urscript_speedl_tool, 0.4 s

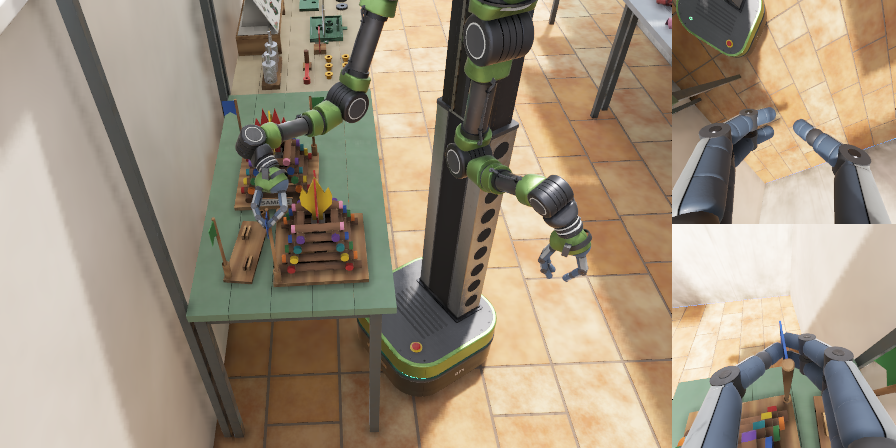R -228 1096 1114, -10 53 -84, -99 -6 8, 0, tips 0 -7 144, 12 6 146, -12 6 146. L 503 1119 930, 0 100 0, 86 0 -52, 20, tips 0 19 145, 12 -17 146, -12 -18 147. Base. Camera 2203, -3 71 71, 100 4 0

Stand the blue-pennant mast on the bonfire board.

speedl(in_tool([-0.005, -0.001, 0.003, 0.00, 0.00, 0.00]), a=5) # right
rq_move(255) # right
set_thumb([0.000, -0.003, 0.003]) # right
set_index([0.000, 0.000, 0.000]) # right
set_middle([0.000, -0.001, -0.002]) # right
speedl(in_tool([0.000, 0.000, 0.000, 0.00, 0.00, 0.00]), a=5) # left
rq_move(215) # left
set_thumb([0.000, 0.000, 0.000]) # left
set_index([0.000, 0.000, 0.000]) # left
set_middle([0.000, 0.000, 0.000]) # left
set_base([0.000, 0.000, 0.000])
